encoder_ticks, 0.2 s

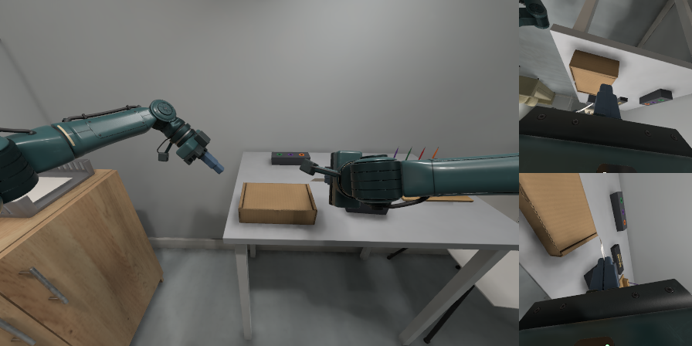R joints 115 36 -114 120 -137 67 6, 546 -105 152, 84 7 -54, 54 3 84, 0. L joints 101 43 -100 65 135 -73 -67, 591 206 130, 8 -64 -76, 99 14 0, 0. Torso joints 268. Base. Camera 118 13 418, 84 12 -52, 15 -99 0
3360,2460,753,3412,491,2805,2120,0,3192,2540,908,2783,3581,1221,1287,0,268,0,0,2048

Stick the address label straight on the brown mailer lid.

3335,2381,779,3366,497,2820,2139,0,3192,2540,908,2783,3582,1221,1286,0,268,0,0,2048
